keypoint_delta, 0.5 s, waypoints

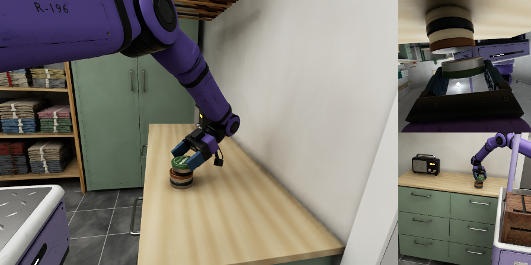R -33 268 582, -70 50 -51, 60 2 -80, 73. Camera 360, 2 30 95, 100 -5 0

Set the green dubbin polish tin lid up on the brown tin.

R498519508501493493488495508
